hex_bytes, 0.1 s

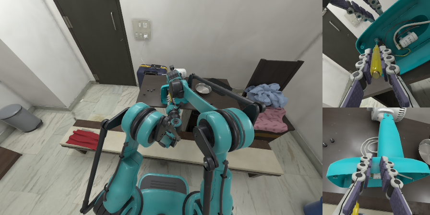R 95 553 713, 11 70 71, 99 -2 -13, 17. L 66 606 603, -8 11 99, 90 44 2, 14. Camera 766, 0 77 64, 100 0 0

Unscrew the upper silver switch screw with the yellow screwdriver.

800800800800800800DA27FE8098057FE7FBAAAFFF
